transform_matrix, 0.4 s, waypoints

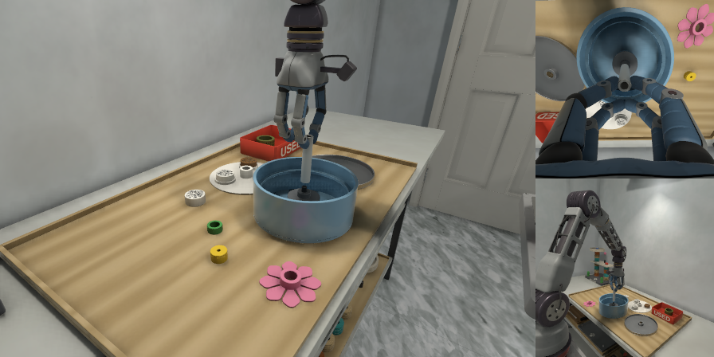R 776 139 172, -1 0 -100, 0 100 0, 11, tips 18 -13 146, 18 14 146, -18 5 144, -18 -6 143. Base. Camera 509 640 362, 50 -75 -44, -83 -56 1
matrix: -1.000 0.001 -0.006 0.776 0.001 1.000 -0.004 0.139 0.006 -0.004 -1.000 0.172; gripper: 0.011; thumb: 0.018 -0.013 0.146; index: 0.018 0.014 0.146; middle: -0.018 0.005 0.144; ring: -0.018 -0.006 0.143
base: 0.000 0.000 0.000

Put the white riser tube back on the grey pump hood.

matrix: -1.000 0.001 -0.005 0.777 0.001 1.000 -0.004 0.140 0.005 -0.004 -1.000 0.166; gripper: 0.000; thumb: 0.018 0.000 0.141; index: 0.018 -0.005 0.139; middle: -0.018 -0.005 0.139; ring: -0.018 0.004 0.139
